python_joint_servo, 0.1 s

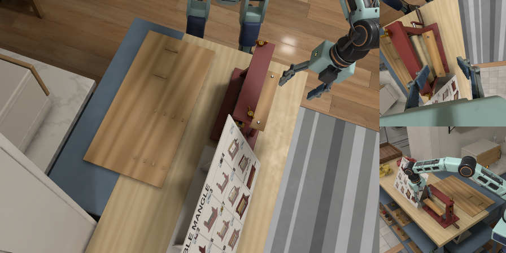R joints -27 51 -8 54 -6 84 37, 608 184 227, -6 -25 -97, 25 93 -26, 85. Torso joints 437. Base. Camera 1169 -136 1108, -42 2 -91, -8 100 5
arm.servo_j([-0.463, 0.886, -0.135, 0.945, -0.105, 1.468, 0.647])
arm.gripper.move(0.085)
torso.move(0.437)
base.move(0.000, 0.000, 0.000)

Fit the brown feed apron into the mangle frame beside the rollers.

arm.servo_j([-0.466, 0.897, -0.134, 0.901, -0.103, 1.503, 0.648])
